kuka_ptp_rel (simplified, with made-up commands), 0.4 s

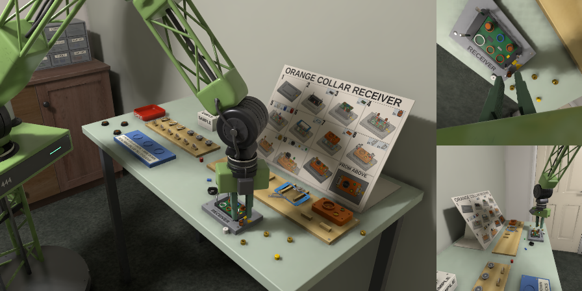R joints 3 43 100 0 37 58, 879 -46 857, 0 0 -100, 88 47 0, 22. Torso joints 589. Camera 1069 -729 1410, -30 84 -46, 94 33 -1

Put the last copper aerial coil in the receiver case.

PTP_REL {A1 -0.01, A2 0.32, A3 0.09, A4 -0.01, A5 -0.40, A6 0.01}
